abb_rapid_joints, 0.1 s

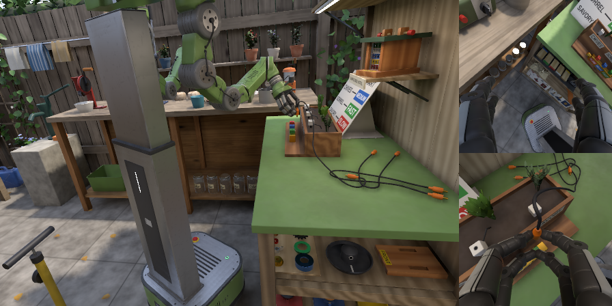R joints 3 -14 51 78 19 -146 -131, 444 -367 152, -8 -59 -81, -99 16 -2, 9, tips 18 -10 146, 18 15 146, -18 5 146, -18 -6 145. L joints 21 -1 44 85 94 -144 126, 551 223 228, 37 -46 -80, -39 -86 32, 126, tips 18 74 147, 18 -74 147, -18 -74 147, -18 74 147. Torso joints 811. Base. Camera -602 -886 451, 69 61 -38, 63 -77 -9
T_ROB_R: MoveAbsJ [3.4,-13.9,50.8,77.9,19.5,-146.5,-131.3], vmax, fine, tool0;
T_ROB_R: g_MoveTo 8.7;
T_ROB_R: Set_thumb [18.4,-9.6,146.3];
T_ROB_R: Set_index [18.4,15.1,146.1];
T_ROB_R: Set_middle [-18.4,4.8,145.5];
T_ROB_R: Set_ring [-18.4,-5.5,145.3];
T_ROB_L: MoveAbsJ [20.7,-0.6,43.7,85.1,94.0,-143.7,126.4], vmax, fine, tool0;
T_ROB_L: g_MoveTo 126.1;
T_ROB_L: Set_thumb [18.4,74.0,146.6];
T_ROB_L: Set_index [18.4,-74.1,146.5];
T_ROB_L: Set_middle [-18.4,-74.1,146.5];
T_ROB_L: Set_ring [-18.4,74.1,146.5];
Set_torso [810.7];
Set_base [0.0,0.0,0.0];

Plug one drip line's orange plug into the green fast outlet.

T_ROB_R: MoveAbsJ [-0.3,-12.6,46.3,76.1,15.9,-142.5,-137.3], vmax, fine, tool0;
T_ROB_R: g_MoveTo 0.0;
T_ROB_R: Set_thumb [18.4,6.5,138.2];
T_ROB_R: Set_index [18.4,-8.9,135.1];
T_ROB_R: Set_middle [-18.4,-16.2,133.6];
T_ROB_R: Set_ring [-18.4,14.6,134.2];
T_ROB_L: MoveAbsJ [20.7,-0.6,43.7,85.2,94.1,-143.7,126.4], vmax, fine, tool0;
Set_base [-0.2,0.0,0.0];
